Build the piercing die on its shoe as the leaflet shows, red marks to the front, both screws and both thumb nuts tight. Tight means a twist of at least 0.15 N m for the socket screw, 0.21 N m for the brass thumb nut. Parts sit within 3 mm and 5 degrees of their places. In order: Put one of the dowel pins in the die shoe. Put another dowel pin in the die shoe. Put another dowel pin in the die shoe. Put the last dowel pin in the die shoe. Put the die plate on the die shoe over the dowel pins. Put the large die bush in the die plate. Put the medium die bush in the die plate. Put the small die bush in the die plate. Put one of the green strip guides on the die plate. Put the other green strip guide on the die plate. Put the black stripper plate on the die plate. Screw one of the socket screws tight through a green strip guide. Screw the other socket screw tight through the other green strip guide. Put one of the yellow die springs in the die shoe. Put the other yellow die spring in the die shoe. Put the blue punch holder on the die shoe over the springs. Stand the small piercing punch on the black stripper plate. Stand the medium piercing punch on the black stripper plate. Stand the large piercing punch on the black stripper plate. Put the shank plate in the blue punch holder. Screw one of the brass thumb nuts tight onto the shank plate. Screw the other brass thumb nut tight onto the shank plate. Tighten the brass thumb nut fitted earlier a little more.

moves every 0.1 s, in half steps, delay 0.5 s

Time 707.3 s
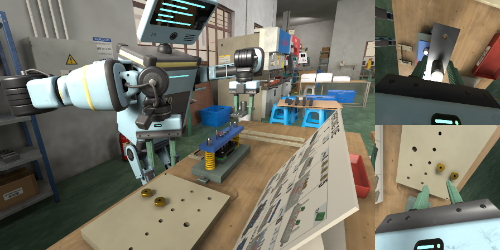C516 R477562363500600501400500497043e401508368 L552547444500600500580500440048e586502515

R500510502 L482522487e488512484
R502504502 L496518499e498510498
L500508502e502504500
hold
hold
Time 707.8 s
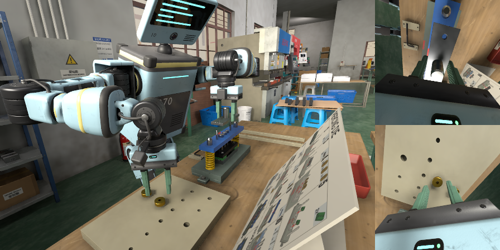C516 R474578359500600500400500493043e398513369 L533549429500600501580500440048e575502493

hold
hold
hold
hold
L502498500500500498500
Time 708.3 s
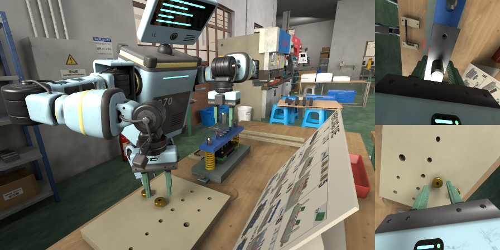C516 R474580359500600500400500494043e398513369 L530553427500600500580500440048e574504491

L502502502500502498500
L500504502
L500506500
L500506500
L498506500
L498506500
